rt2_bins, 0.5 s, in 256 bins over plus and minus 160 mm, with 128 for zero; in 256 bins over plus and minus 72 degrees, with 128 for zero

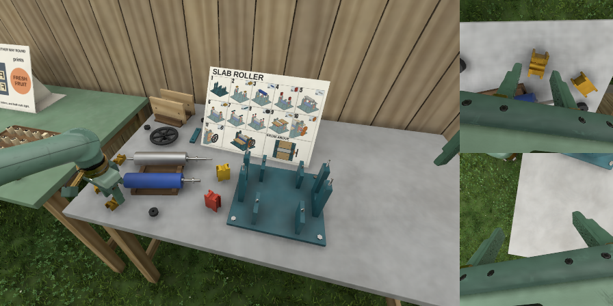R 321 -417 304, 1 0 -100, 99 15 1, 110. L 564 305 33, 0 0 -100, 55 84 1, 47. Base. Head -6 43. Camera 154 -8 566, 73 -7 -68, -10 -100 0

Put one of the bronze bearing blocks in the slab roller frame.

0 128 128 128 128 128 128 0 128 128 120 128 128 128 147 128 128 128 128 128
